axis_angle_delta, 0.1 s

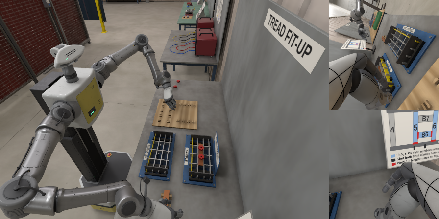R 702 -477 167, 30 52 -80, 87 -50 0, 24, tips 14 23 134, 17 79 135, 7 47 80, -11 43 72. L 619 182 151, 53 -11 -84, 3 99 -11, 6, tips 16 -35 135, 17 -66 135, 6 -47 80, -11 -44 71. Base. Camera 730 -753 959, -14 74 -66, 99 16 -3

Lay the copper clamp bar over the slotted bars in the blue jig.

right position: -0.4 0.3 -0.2; rotation: -0.43 0.08 0.90 2.2; gripper: 2.4; thumb: 0.0 0.0 0.0; index: 0.0 0.0 0.0; middle: 0.0 0.0 0.0; ring: 0.0 0.0 0.0
left position: 0.0 0.0 0.0; gripper: 0.5; thumb: 0.0 0.0 0.0; index: 0.0 0.1 0.0; middle: 0.0 0.0 0.0; ring: 0.0 0.0 0.0
base: 0.0 0.0 0.0
